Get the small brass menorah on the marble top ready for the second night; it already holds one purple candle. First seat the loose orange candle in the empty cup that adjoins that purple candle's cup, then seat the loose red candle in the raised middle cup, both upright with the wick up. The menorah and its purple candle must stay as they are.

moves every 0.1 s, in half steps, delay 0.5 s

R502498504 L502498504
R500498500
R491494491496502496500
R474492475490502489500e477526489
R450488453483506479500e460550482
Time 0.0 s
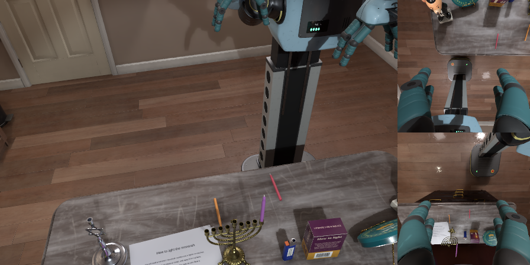C541 R522585456500600500599500514112t519434631i519566631m481566631r481434631e487552521 L593595420500600500401500486112t519566631i519434631m481434631r481566631e654553465

R423492431477508471500e444574468 L501500502
R400502406474512466500e437592453 L501500502
R383524386476514465500e436608433
R378556366481516465500e444620414
R386592351488516470500e458626387
R409626338496512478500e476626369
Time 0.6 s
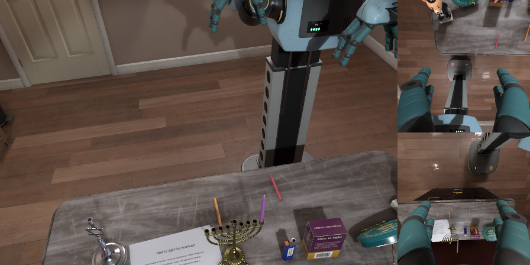C541 R517583451508600494599493512112t519434631i519566631m481566631r481434631e482559518 L593595420500600500401500486112t519566631i519434631m481434631r481566631e654553465

R440654329505508488500e500618351
R479668330512502501500e526598340 Le497502499
R512668338518496514500e548578336
R539652354518490527500e566552345
R555626372519486538500e581528353
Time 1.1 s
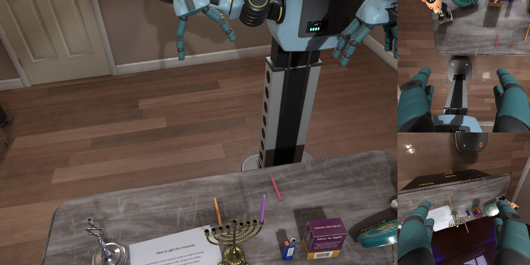C541 R494592426532593480595468505112t519434631i519566631m481566631r481434631e471583500 L593595420500600500401500486112t519566631i519434631m481434631r481566631e654553465

R559596393515484544500e586510375
R553566414511484546500e585498396
R542540432505486542500
R532522451502488537500
R521510470502492526500
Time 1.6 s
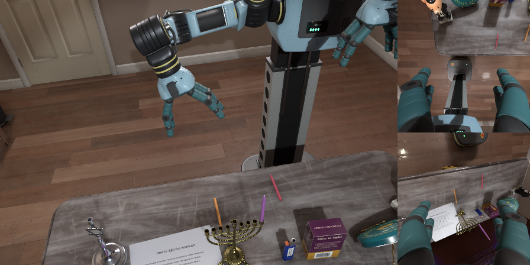C541 R491625392531595491595469504112t519434631i519566631m481566631r481434631e481598468 L593595420500600500401500486112t519566631i519434631m481434631r481566631e655553465

hold
hold
hold
R504498503498500501500
hold
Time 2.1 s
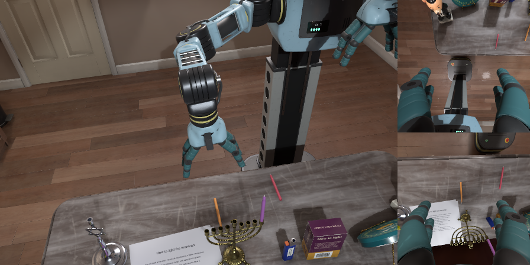C541 R500637376505600500599495513112t519434631i519566631m481566631r481434631e495597451 L593595420500600500401500486112t519566631i519434631m481434631r481566631e654553465

hold
R502516504t500511500i500489500m500489500r500511500
R502534504t500512500i500488500m500488500r500512500
R502550504t500511500i500489500m500489500r500511500
R502556504t500511499i500490499m500490499r500510499
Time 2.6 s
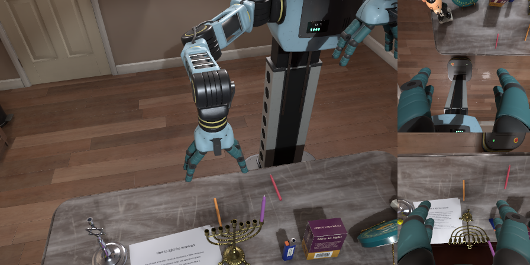C541 R500638375500600501599500514112t519434631i519566631m481566631r481434631e496597450 L593595420500600500401500486112t519566631i519434631m481434631r481566631e654553465

R503556505t500511500i500489500m500489500r500511500
R503556505498500501500t500511500i500489500m500489500r500511500
R503556505t500512500i500488500m500488500r500512500
R502556504t500512500i500489500m500489500r500511500
R502556504t500512500i500489500m500489500r500511500
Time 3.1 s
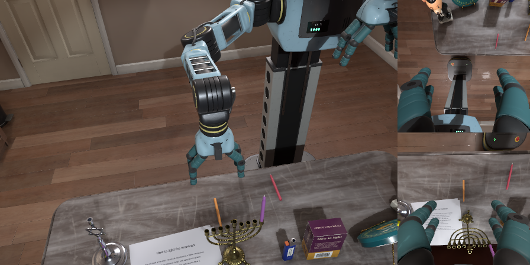C541 R501644375500600500599500514092t519446631i519554631m481554631r481446631e495600451 L593595420500600500401500486112t519566631i519434631m481434631r481566631e654553465

R504556503t500512500i500488500m500488500r500512500
R504556504t500512500i500488500m500488500r500512500
R502556504t500512500i500488500m500488500r500512500
R502556504t500506500i500488500m500488500r500512500
R502554504t500504500i500494500m500494500r500506500
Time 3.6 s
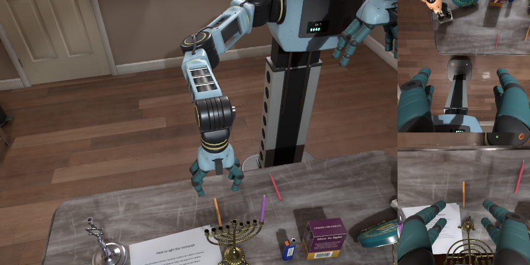C541 R501656375500600500599500514057t519465631i519538631m481538631r481462631e495604452 L593595420500600500401500486112t519566631i519434631m481434631r481566631e654553465

R502550504
R502544504t500506498i500493497m500493497r500507497
R502528504t500501499i500498499m500498499r500502499
Rt500499500i500498500m500498500r500502500
R502502504t500498501
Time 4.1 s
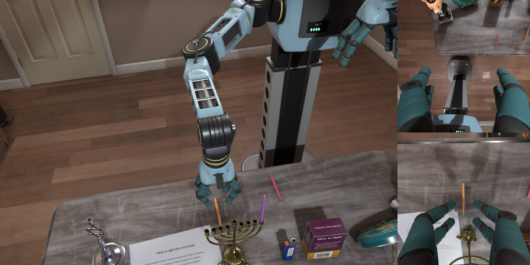C541 R501668375500600500599500514025t519480631i519522632m481522632r481478632e496608452 L593595420500600500401500486112t519566631i519434631m481434631r481566631e654553465

hold
hold
hold
hold
hold
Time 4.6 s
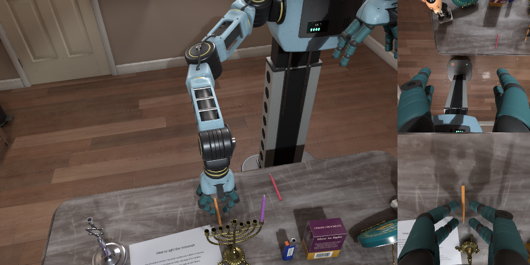C541 R501675375500600500599500514019t519483630i519518630m481518630r481482630e497611452 L593595420500600500401500486112t519566631i519434631m481434631r481566631e654553465

R503496505
hold
R503496505
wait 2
R502510504t500505500i500495500m500495500r500505500
R501522502
R501530502t500505500i500495500m500495500r500505500
R501528502t500505500i500495500m500495500r500505500
R501524502t500505500i500495500m500495500r500505500
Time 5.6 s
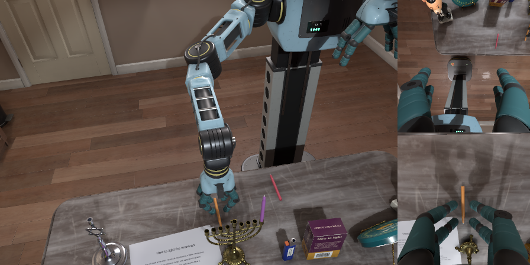C541 R501675376500600500599500514020t519482631i519518631m481518631r481482631e496611452 L593595420500600500401500486112t519566631i519434631m481434631r481566631e654553465

R502518504500496500500t500505500i500495500m500495500r500505500
R502512504500486500500t500505500i500495500m500495500r500505500
R502504504499474498500t500505500i500495500m500495500r500505500
R501500502497456499500t500502499i500497499m500497499r500503499
R501502502498440501500t500503498i500493496m500495497r500507496
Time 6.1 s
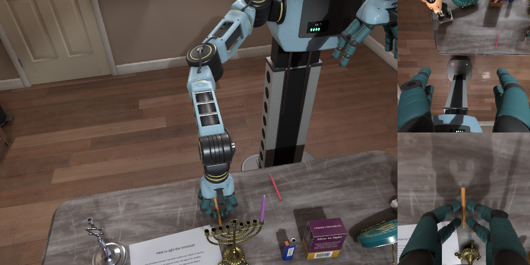C541 R501680376500600500599500514005t519490631i519511631m481511631r481489631e498612452 L593595420500600500401500486112t519566631i519434631m481434631r481566631e654553465

R501502502498428501500i500492496
R501502502500420500500i500493497
R502502504500418500500m500498499r500504498
R500502504501416502500m500497499
R500502504501416502500t500502499r500505499
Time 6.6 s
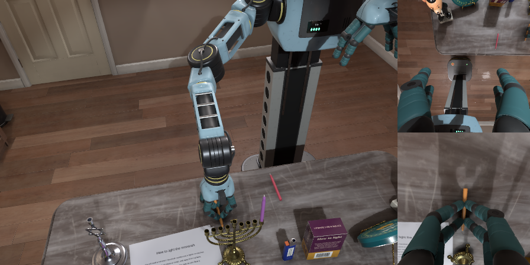C541 R501681376501600499594500534000t519494631i519508631m481507631r481492631e498613452 L593595420500600500401500486112t519566631i519434631m481434631r481566631e654553465

R499502503500414500500
R501502502500414500500
R501504502500416500500r500506498
R502504504500416500500m500496498
R502504504500420500500
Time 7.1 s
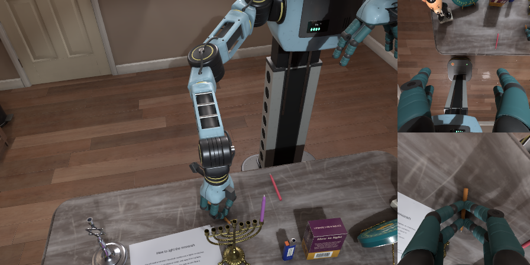C541 R501681376501600500566500575000t519495630i519506630m481505630r481493630e498613452 L593595420500600500401500486112t519566631i519434631m481434631r481566631e654553465

R502504504500426500500
R501504502500434500500
R501504502500446500500
R499504503501458502500
R500504504501472502500t500501499i500496498m500497499r500504498
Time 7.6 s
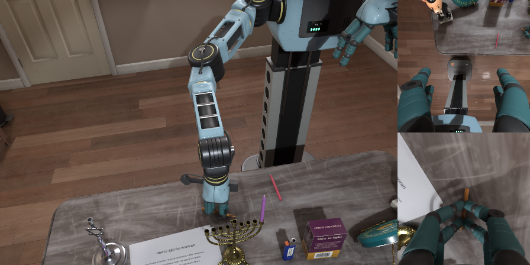C541 R501681376501600500507500600000t519494630i519507631m481506630r481493631e498612451 L593595420500600500401500486112t519566631i519434631m481434631r481566631e654553465

hold
hold
Rt500502500i500496499
hold
hold
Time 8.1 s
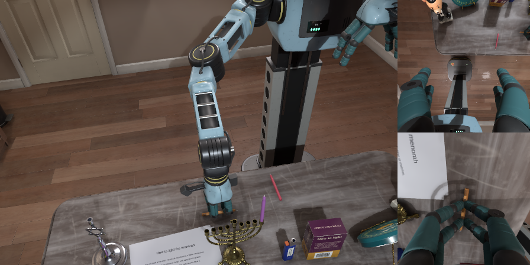C541 R501681375501600500471500596000t519494630i519507631m481506630r481493631e499612451 L593595420500600500401500486112t519566631i519434631m481434631r481566631e654553465

hold
R501500502t500500499i500497499m500499499r500503499
R502494504499500503500t500494500i500504500m500505500r500497500
R504482503495500513500t500488501i500510501m500512501r500490501
R504468504491500527500t500487501i500512501m500513501r500488501
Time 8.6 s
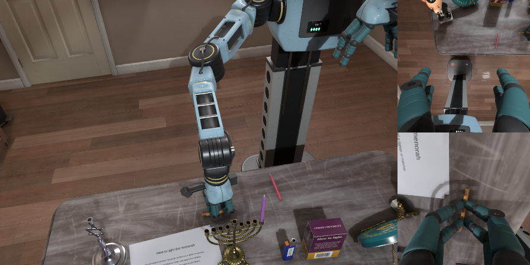C541 R501681376501600500469500595000t519495630i519507630m481506630r481492630e499612451 L593595420500600500401500486112t519566631i519434631m481434631r481566631e654553465

R510458506483500546500i500510501r500489501
R515460508480500563500i500506500r500494500
R520468508475500575500
R521478507475500581500
R521486507474500582500
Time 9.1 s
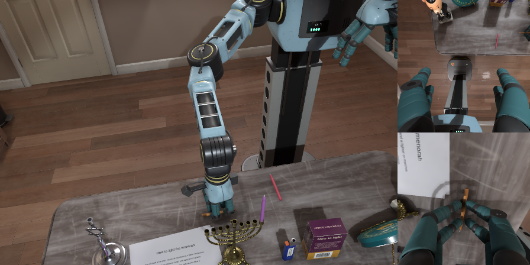C541 R501679375495600499469500595014t519484631i519514631m481515631r481485631e497611452 L593595420500600500401500486112t519566631i519434631m481434631r481566631e654553465

R521492507473500585500
R522498509474500582500e563516460
R524502508475498579500e577510453
R521504507477498571500e581506456
R516506505479500562500e586508458
